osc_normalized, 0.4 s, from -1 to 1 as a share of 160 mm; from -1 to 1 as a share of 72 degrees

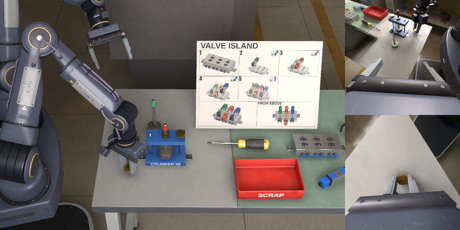R 381 -145 822, 0 0 -100, -62 78 0, 29. L 410 211 978, 16 -74 -65, -98 -16 -6, 110. Base. Camera 245 -1216 2037, 19 71 -68, 97 -26 0

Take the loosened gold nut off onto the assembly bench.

[-0.001, -0.004, -0.043, -0.001, 0.001, -0.006, 0.20, 0.000, 0.000, 0.000, 0.000, 0.000, 0.000, -1.00, 0.000, 0.000, 0.000]
